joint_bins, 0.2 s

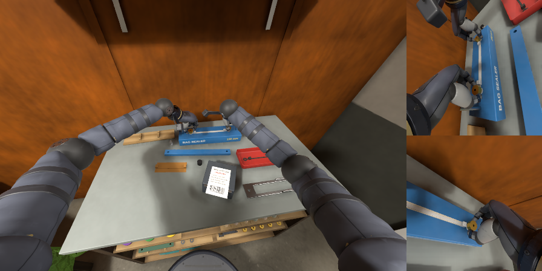R joints 62 14 -53 71 17 -85 43, 707 -138 71, 3 -19 -98, 99 -14 5, 11, tips 14 29 124, 15 65 125, 6 44 65, -10 41 58, -22 41 53. L joints 75 26 -77 72 78 -50 -20, 682 68 72, 19 5 -98, -51 86 -5, 11, tips 17 -29 124, 15 -65 125, 6 -43 65, -10 -40 58, -22 -40 52. Torso joints 631. Base. Head 0 43. Camera 134 1 547, 73 0 -68, 0 -100 0

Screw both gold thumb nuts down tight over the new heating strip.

128 128 128 127 128 128 128 0 126 119 130 127 138 131 128 128 129 128 127 128 128 128 127 128 128 128 128 128 128 127 0 128 137 131 126 119 131 128 128 129 128 128 128 128 128 129 128 128 128 128 128 128
